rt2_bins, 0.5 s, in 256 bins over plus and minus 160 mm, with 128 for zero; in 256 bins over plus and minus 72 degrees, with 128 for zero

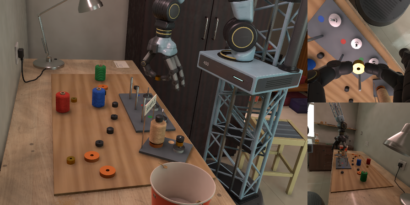R 454 -23 168, 1 1 -100, -50 86 0, 20, tips 0 -23 158, 30 96 176, 0 20 160, -30 97 176. Camera 1171 1009 623, -52 -75 -41, -85 52 11

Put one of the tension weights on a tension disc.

0 123 119 74 129 128 127 247 128 128 128 128 128 128 128 128 128 128 128 128
